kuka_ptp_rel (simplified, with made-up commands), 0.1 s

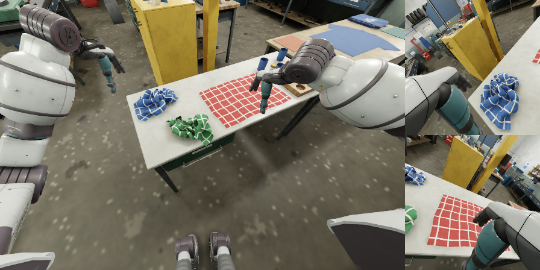R joints 64 66 -41 128 -131 80 -128, 626 -298 1028, 0 0 -100, 100 0 0, 119, tips 21 -14 152, 30 130 154, 6 130 155. L joints 63 41 -19 108 41 -95 26, 755 325 1078, 0 0 -100, -100 0 0, 119, tips 21 13 152, 30 -130 154, 6 -130 154. Torso joints 491. Base. Camera 178 -6 1444, 55 -5 -83, -9 -100 0

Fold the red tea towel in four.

R: PTP_REL {A1 -0.05, A2 0.08, A3 0.03, A4 0.02, A5 0.03, A6 -0.07, A7 0.00}
L: PTP_REL {A1 0.02, A2 -0.01, A3 -0.02, A4 0.06, A5 -0.02, A6 -0.05, A7 0.04}
SET_base({forward 0.0, left -1.9, turn_left 0.09})
